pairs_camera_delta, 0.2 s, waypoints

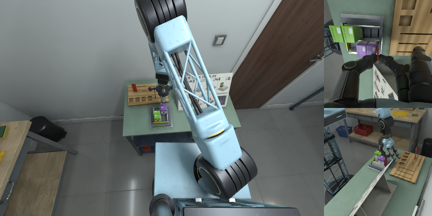R 8 -69 1081, 0 51 86, -8 -86 51, 0, tips 0 -12 174, 30 103 173, 0 8 177, -30 95 177. Base. Camera 1069, 0 -49 -87

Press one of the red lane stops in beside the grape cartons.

position x=+1 y=+14 z=-8 rotation rx=-0.1 ry=+0.0 rz=+0.0 thumb thumb_x=+0 thumb_y=+26 thumb_z=-14 index index_x=+0 index_y=+5 index_z=-4 middle middle_x=+0 middle_y=-40 middle_z=-26 ring ring_x=+0 ring_y=+0 ring_z=+0 | base forward=+0 left=+0 turn_left=+0.0
